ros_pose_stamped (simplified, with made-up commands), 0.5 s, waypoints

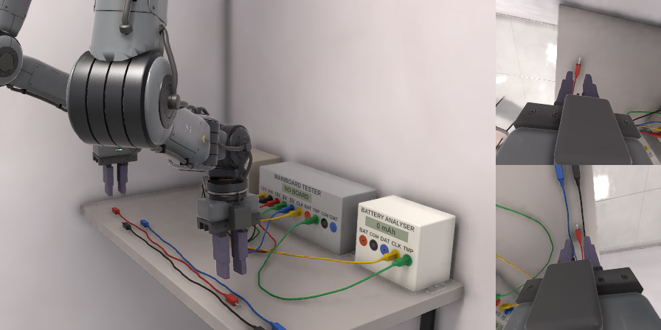R 204 -115 65, 0 -10 -100, -100 -6 0, 22. L 176 430 64, -1 10 -99, 100 5 -1, 22. Base. Camera -226 -906 476, 49 84 -25, 87 -50 1
right_pose: {position: {x: 0.2038, y: -0.1154, z: 0.0645}, orientation: {x: 0.726, y: -0.686, z: 0.035, w: 0.034}}
right_gripper: {position: 0.0221}
left_pose: {position: {x: 0.1762, y: 0.4302, z: 0.0638}, orientation: {x: -0.687, y: -0.725, z: -0.032, w: 0.038}}
left_gripper: {position: 0.0221}
base: {forward: 0.0000, left: 0.0000, turn_left: 0.000}

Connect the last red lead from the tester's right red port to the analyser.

right_pose: {position: {x: 0.2041, y: -0.1104, z: 0.0203}, orientation: {x: 0.719, y: -0.693, z: 0.034, w: 0.035}}
left_pose: {position: {x: 0.1759, y: 0.4272, z: 0.0176}, orientation: {x: -0.687, y: -0.725, z: -0.033, w: 0.038}}
